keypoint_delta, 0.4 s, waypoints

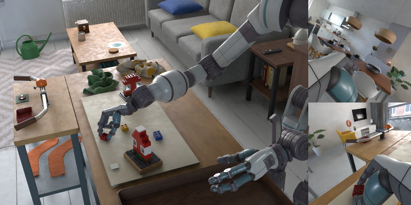R -268 997 1378, -37 76 -54, -81 2 58, 14, tips 22 33 153, 24 80 155, 9 54 86. L 161 743 824, -90 39 19, 29 22 93, 119, tips 21 14 152, 30 -130 154, 6 -130 154. Base. Camera 1030, -2 52 86, 100 4 0

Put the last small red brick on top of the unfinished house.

R501489501488500507510500492t501511497i502488497m500500495 Lt500500500 B500500500
